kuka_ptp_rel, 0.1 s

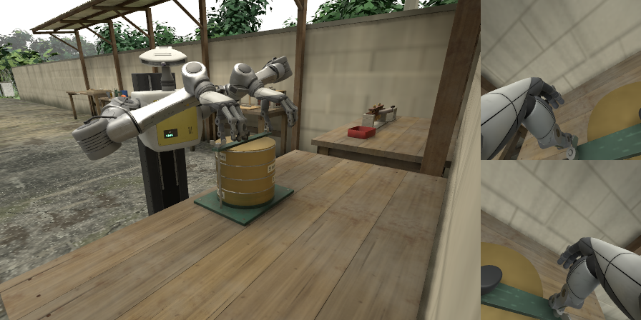R joints 74 45 -47 114 39 -96 69, 706 -109 251, 29 0 -96, 96 0 29, 65, tips 12 8 134, 25 90 136, 6 89 135, -11 90 131. L joints 107 56 -90 121 56 -91 109, 675 125 250, 28 10 -96, -90 -32 -29, 62, tips 12 -12 134, 25 -90 135, 6 -90 135, -11 -90 132. Torso joints 553. Base. Camera 1275 -540 424, -74 59 -32, 63 77 -2

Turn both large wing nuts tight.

R: PTP_REL {A1 -0.36, A2 0.59, A3 0.33, A4 -0.32, A5 0.14, A6 0.72, A7 -0.67}
R: GRIP(59.3)
L: PTP_REL {A1 0.08, A2 -0.28, A3 0.34, A4 0.74, A5 0.02, A6 0.03, A7 -0.02}
L: GRIP(58.6)
